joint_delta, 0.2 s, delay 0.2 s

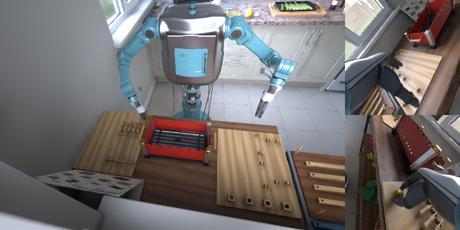R joints -6 52 -15 108 63 -46 -29, 362 -302 30, 0 -1 -100, 71 70 -1, 12, tips 15 27 124, 16 63 125, 6 44 69. L joints -8 50 27 122 68 -81 -13, 382 401 218, 0 0 -100, -91 42 0, 96, tips 15 13 123, 21 -104 125, 4 -106 125. Torso joints 349. Base. Camera 1058 88 921, -63 -16 -76, -16 98 -8

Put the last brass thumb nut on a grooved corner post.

R496574560594564436528488t501510497i501490497m500500497 L500500499499499501499500t500500500i501498499m501500499 B500500500
